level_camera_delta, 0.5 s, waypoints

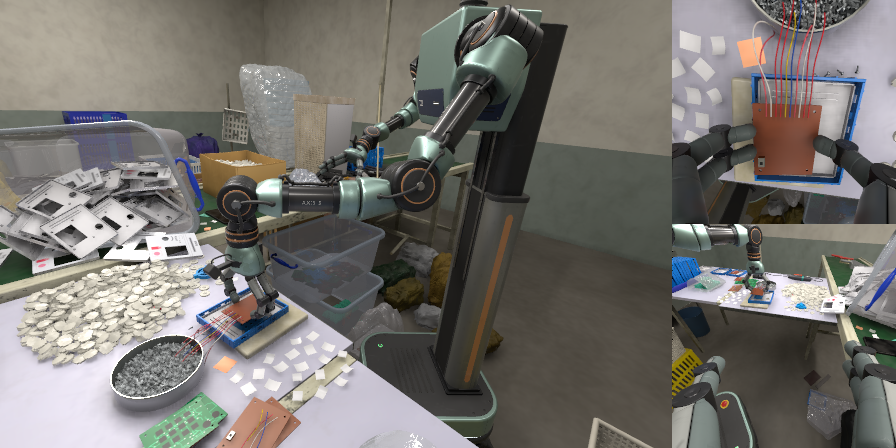R 26 244 1106, -49 46 -74, -85 -9 51, 126, tips 0 -75 146, 12 74 147, -12 74 147. L -162 407 543, 1 100 -1, -80 1 60, 56, tips 0 38 135, 12 -35 133, -12 -35 133. Camera 1194, 2 37 93, 100 -5 0

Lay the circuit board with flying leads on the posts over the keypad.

L498515501500500500485t500487496i500508498m500508498
